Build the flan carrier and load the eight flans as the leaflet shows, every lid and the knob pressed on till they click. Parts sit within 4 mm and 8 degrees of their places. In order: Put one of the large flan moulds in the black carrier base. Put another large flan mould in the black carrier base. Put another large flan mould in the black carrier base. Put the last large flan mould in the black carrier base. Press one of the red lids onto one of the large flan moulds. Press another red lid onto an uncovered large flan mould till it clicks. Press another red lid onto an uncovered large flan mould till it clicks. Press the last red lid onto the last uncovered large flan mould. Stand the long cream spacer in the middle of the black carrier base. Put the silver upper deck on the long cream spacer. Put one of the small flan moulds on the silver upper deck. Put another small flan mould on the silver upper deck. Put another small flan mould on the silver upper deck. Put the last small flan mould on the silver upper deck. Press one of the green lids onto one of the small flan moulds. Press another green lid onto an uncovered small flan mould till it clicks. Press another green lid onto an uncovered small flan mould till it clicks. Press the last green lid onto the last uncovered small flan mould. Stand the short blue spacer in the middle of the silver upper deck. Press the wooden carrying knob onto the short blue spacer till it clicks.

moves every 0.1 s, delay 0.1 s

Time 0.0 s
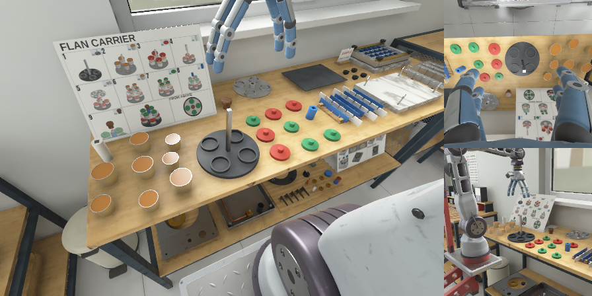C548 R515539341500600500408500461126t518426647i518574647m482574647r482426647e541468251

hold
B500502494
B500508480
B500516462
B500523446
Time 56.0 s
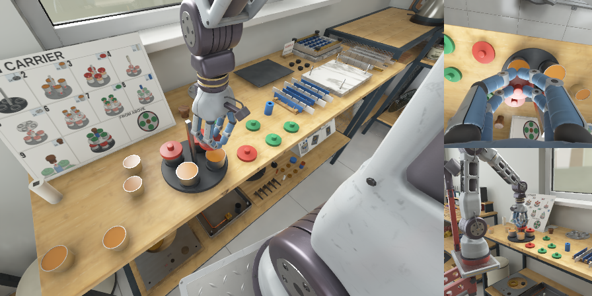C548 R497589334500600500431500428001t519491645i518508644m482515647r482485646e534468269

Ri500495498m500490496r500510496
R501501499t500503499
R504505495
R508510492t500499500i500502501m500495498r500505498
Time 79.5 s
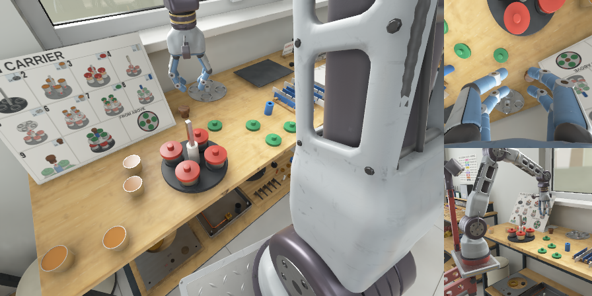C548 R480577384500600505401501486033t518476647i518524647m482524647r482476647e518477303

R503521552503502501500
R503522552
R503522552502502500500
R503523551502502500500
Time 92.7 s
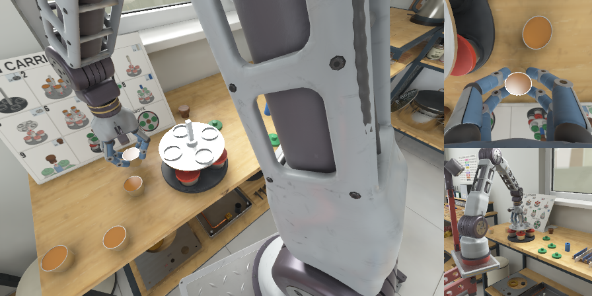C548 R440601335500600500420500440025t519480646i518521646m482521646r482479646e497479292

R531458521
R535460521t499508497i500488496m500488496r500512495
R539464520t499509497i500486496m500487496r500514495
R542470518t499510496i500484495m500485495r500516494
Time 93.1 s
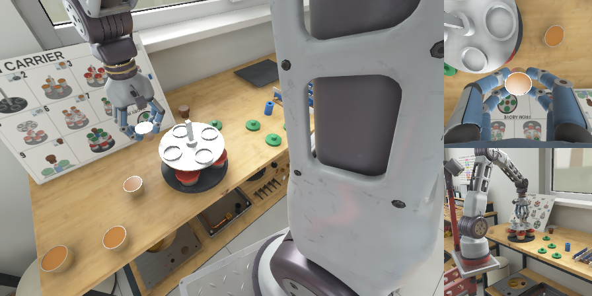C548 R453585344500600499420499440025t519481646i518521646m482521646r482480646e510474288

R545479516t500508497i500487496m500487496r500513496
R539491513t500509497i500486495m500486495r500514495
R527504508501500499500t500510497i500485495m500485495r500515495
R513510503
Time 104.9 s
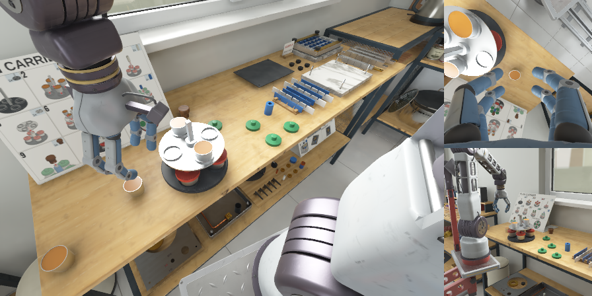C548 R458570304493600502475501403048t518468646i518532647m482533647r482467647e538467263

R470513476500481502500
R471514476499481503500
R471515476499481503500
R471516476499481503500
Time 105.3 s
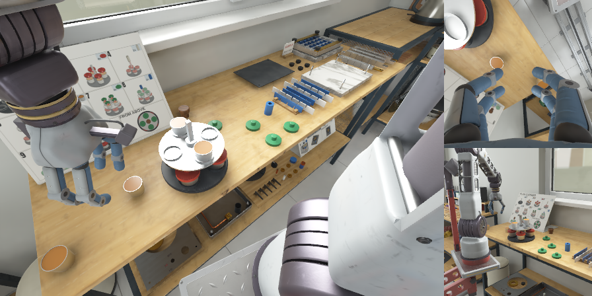C548 R445576294490599500504500400048t518468646i518532647m482533647r482467647e528468267

R471518476499481502500
R472519475499482502500
R471521475499482503500
R471524475499481503500
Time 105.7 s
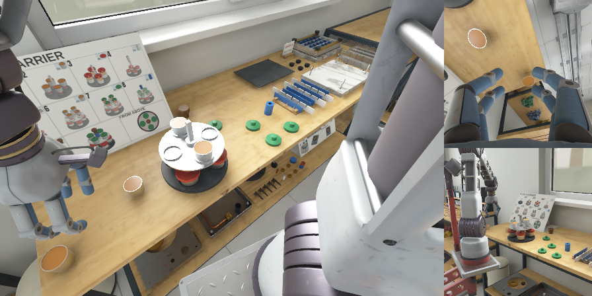C548 R433583284488599496530500405048t518468646i518532647m482533647r482467647e516470268

R471529475499481502500
R473532476499482502500
R480532482498485502500
R488529490498488502500
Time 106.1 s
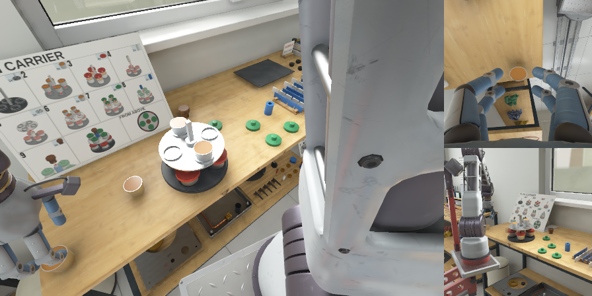C548 R422593275487599492551500414048t518468646i518532647m482533647r482467647e504473268

R495521496499493501500
R498511498
R500504500
hold
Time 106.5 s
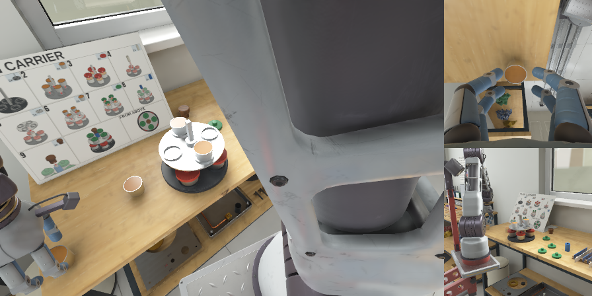C548 R419602272487599490561500420048t518468646i518532647m482533647r482467647e496476269

hold
R500500500
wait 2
R498507501500500501500t500503501i500496500m500496500r500504500
R496514502t500506501i500493500m500493500r500508500
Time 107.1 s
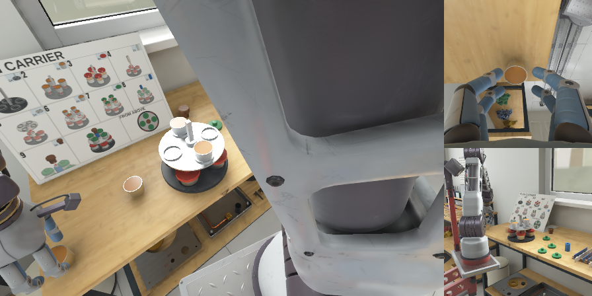C548 R419603272486598490560500420048t518468646i518532647m482533647r482467647e496476269

R497517502t500509501i500490500m500490500r500510500
R499514501t500510500i500489500m500489500r500511500
R500508501t500511500i500489500m500488500r500511500
Rt500507500i500498500m500494500r500506500
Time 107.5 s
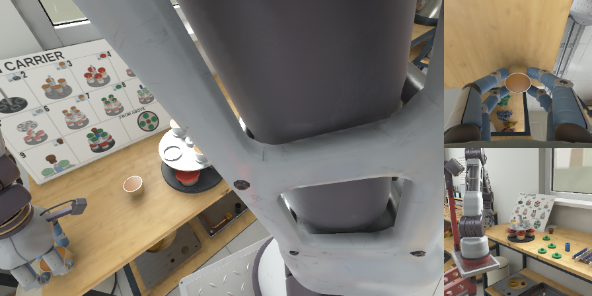C548 R418609273486598490560500420028t518478647i518522647m482522647r482478647e491478270

Rt500503498i500494498m500495498r500505498
Rt500507496i500487495m500488495r500511495
Rt500511495i500480492m500482492r500517493
Ri500482493
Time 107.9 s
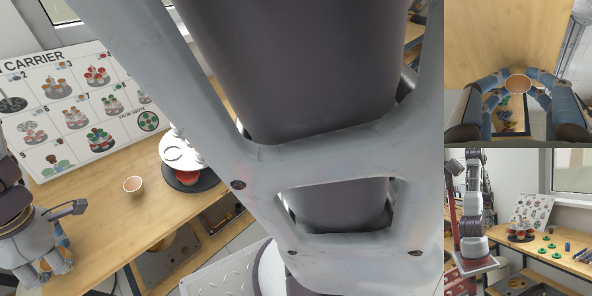C548 R418609273486598490560500420026t519479647i518521647m482521647r482479647e491478270

Rt500512496m500484494
R501495501
R503487503500501500500
R509478510500502500500
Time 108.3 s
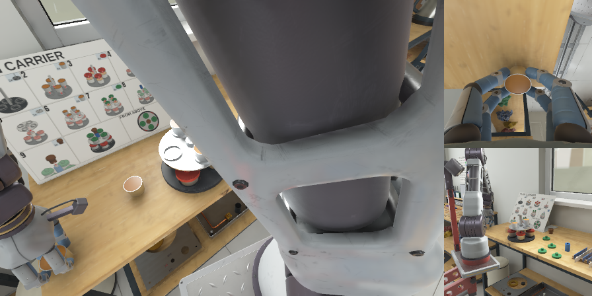C548 R418608273486598490560500420025t519480646i518520646m482520646r482479647e491478270

R518473521500504500500
R527473530500506500500
R532475535500508499500
R533477537500508499500
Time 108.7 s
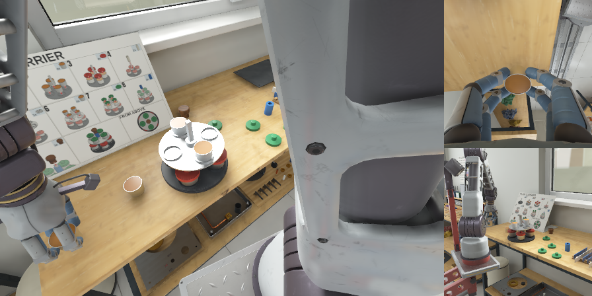C548 R426598282485598490555500416025t519480646i518520646m482520646r482479647e502473271

R534479538500508500500
R535480537500509500500
R535480537501509499500
R535481538501509499500
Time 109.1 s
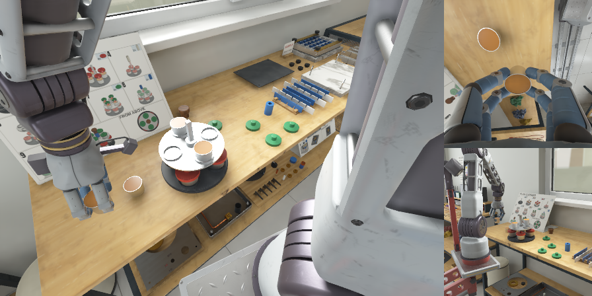C548 R440589297483598492544500410025t519480646i518520646m482520646r482479647e517470272

R535482538501509499500
R536483539500509499500
R536483539500508499500
R534485539500507499500
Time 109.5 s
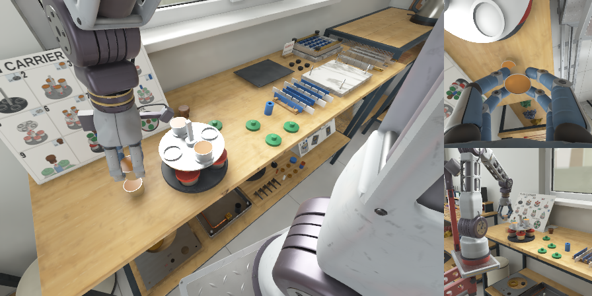C548 R455582312483598494533500406025t519480646i518520646m482520646r482479647e528468270

R532488537501507499500
R525496530501505499500
R516503519501503500500
R507508510
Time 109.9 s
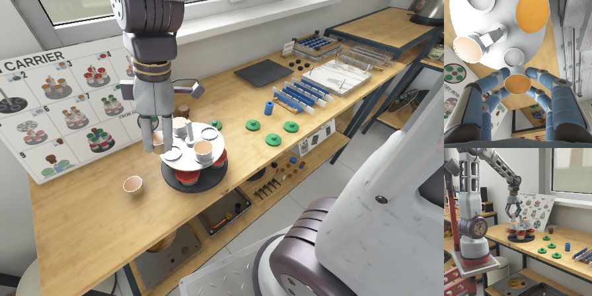C548 R467578325483598495525500403025t519480646i518520646m482520646r482479647e532468269

R503507504
R500505501
R500503500
hold
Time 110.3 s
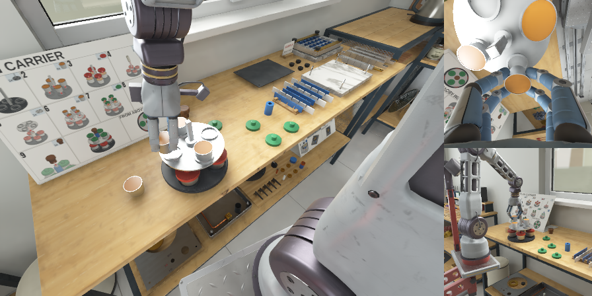C548 R468581327483598496525500403025t519480646i518520646m482520646r482479647e531468270

hold
Rt499512496i501483494m501485495r501517494
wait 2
R503501501
R507502502
R507503502
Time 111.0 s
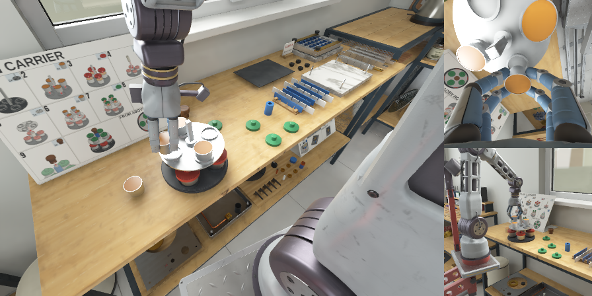C548 R469581327483598496525500403025t519480646i518520646m482520646r482480647e531468270

R505504502
R503506501
R502508500
R500510500
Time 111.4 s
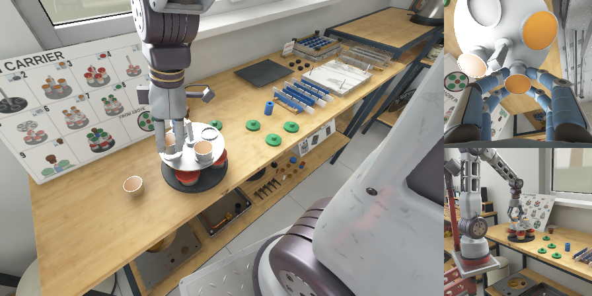C548 R470583328483598496525500403025t519480646i518520646m482520646r482480647e531468270

R499510500i501483494m501485495r501517493
R500506500
Ri501483494m501485495r501517494
Ri501483494m501485495r501517494
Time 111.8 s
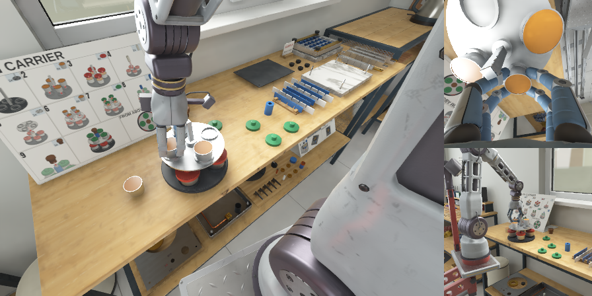C548 R471587328483598496525500403025t519480646i518520646m482520646r482480646e530468272

Ri501483494m501485495r501517494
Ri501483494m501485495r501517494
Rt500506498i501491497m501492498r501509497
R500499500t500499500i500499500m500499500r500501500
Ri500501500m500501500r500499500
R500498500
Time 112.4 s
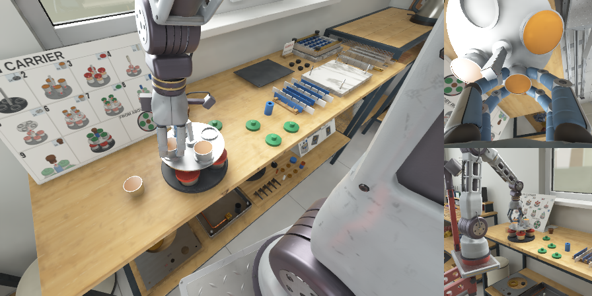C548 R471586328483598496525500403028t519478647i518522647m482521647r482478647e530468272

R500498500t500499500i500501500m500501500r500500499
R500498500r500499500
R499494500t500495500i500504500m500504500r500495500
R499485500t499491500i500509500m500509500r500491500
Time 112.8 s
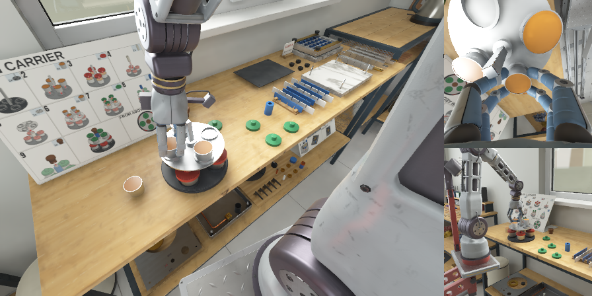C548 R470585328483598496525500403032t519476647i518524647m482523647r482476647e530468271

R494480498500500499500t499490500i500510500m500510500r500490500
R485481496500500498500t500494500i500507500m500507500r500494500
R473491492501499496500t500498500i500503500m500503500
R464502486501499495500
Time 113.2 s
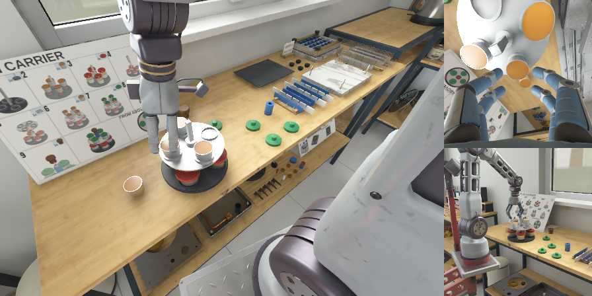C548 R465579326486599497525500403050t519467647i518533647m482532647r482468646e530468270

R460515481501498494500
R462524477502498494500
R468532478502498494500
R474538481502498495500
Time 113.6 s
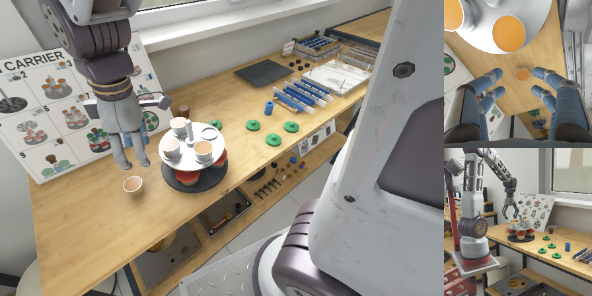C548 R452585319494600499527500404050t518467647i518533647m482532647r482468646e521469275

R481539487501498496500
R489534492501499497500
R495525497
R498515499
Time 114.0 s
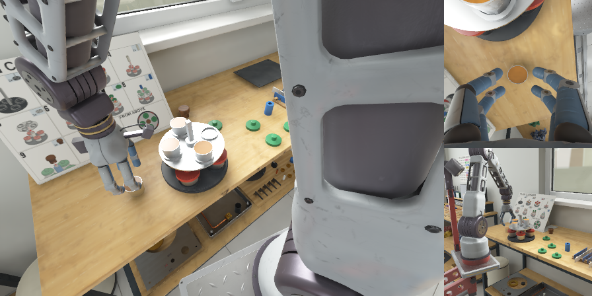C548 R445600314500600500529500404050t518467647i518533647m482532647r482468646e507473280

R500506500500500500500
R500502500
R500501500
hold
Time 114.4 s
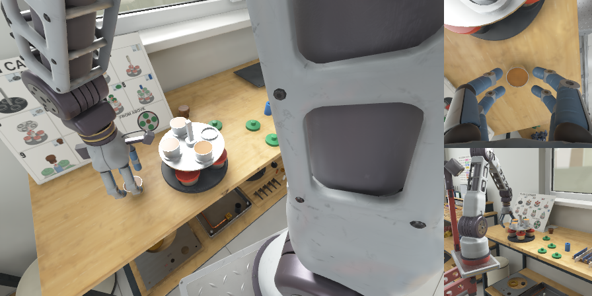C548 R445603314500600500529500404050t518467647i518533647m482532647r482468646e504474281

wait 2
R499507501t500504500i500496500m500496500r500503500
R497514501499500500500t500507500i500493500m500493500r500507500
R498518501t500510500i500490500m500490500r500510500
R499514500t500511500i500489500m500489500r500511500
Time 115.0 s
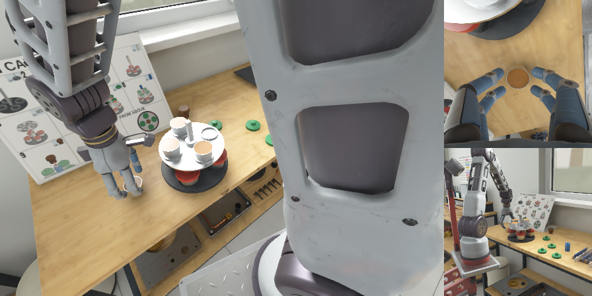C548 R444606314500600499529499404040t518472647i518528647m482528647r482472646e501476283

R500508500t500511500i500488500m500489500r500511500
Rt500502499i500496499m500496499r500503499
Rt500505497i500492496m500492496r500507497
Rt500509496i500486494m500487494r500512495
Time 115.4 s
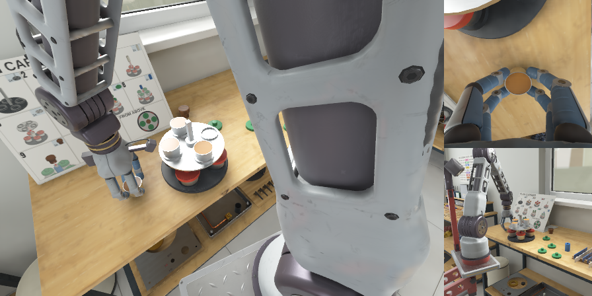C548 R444609315500600499529499404028t519478647i518522647m482521647r482479647e500476284

Rt500507497i500491496m500491496r500509496
R500500500m500493498r500509497
hold
R500494501m500492498
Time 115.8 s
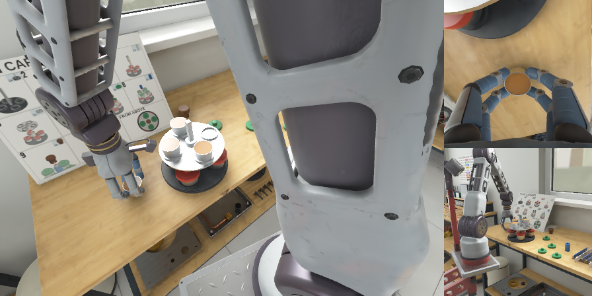C548 R444609315500600499529499404026t519479646i518521646m482520646r482479646e500476284

R501484503
R504472509
R508463519
R512458527500501500500
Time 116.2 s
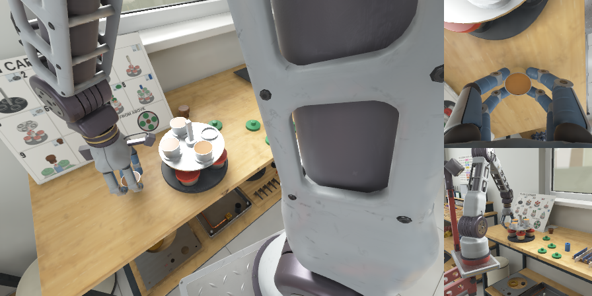C548 R445602317500600499529499404026t519479646i518521646m482520646r482479646e506474282

R516458531
R520460531t500507498i500489497m500490497r500510497
R523462531501501499500t500508497i500488496m500488496r500512496
R526463530501502499500t500509497i500486496m500487496r500513496
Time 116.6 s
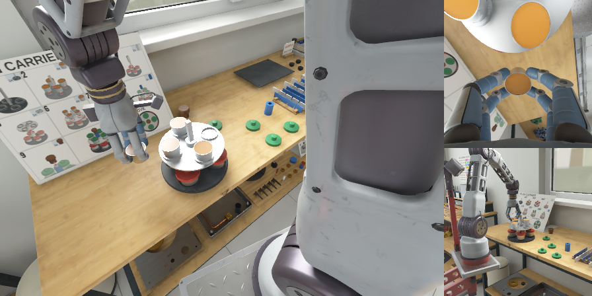C548 R451587328499600499528499404026t519479646i518521646m482520646r482479646e514471281

R530464529
R535466526500501500500t499509497
R538469523500501500500
R543474519
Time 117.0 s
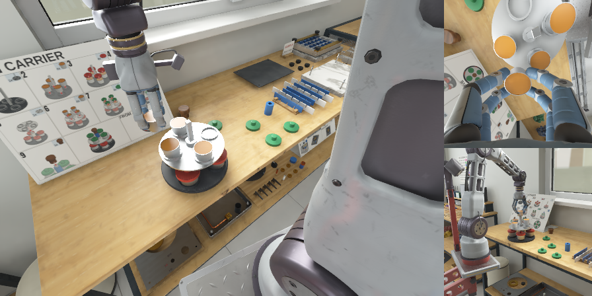C548 R463572339499600500527500404025t519480646i518521646m482519646r482480646e523469278

R547480514501501499500
R548489509
R543501503500501499500
R532515500
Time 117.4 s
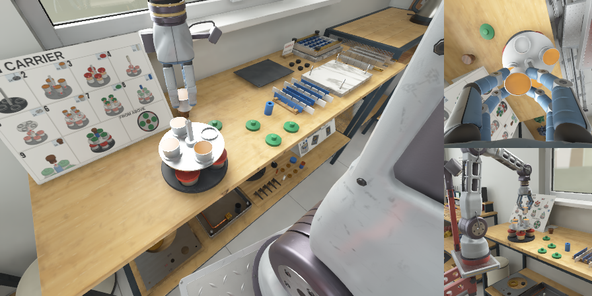C548 R481564345499600500525501403025t519480646i518521646m482520646r482480646e531468272

R518528499
R507535500
R502535500t500508497i500488496m500489496r500511496
R500526500t500509497i501486496m501488496r500513496
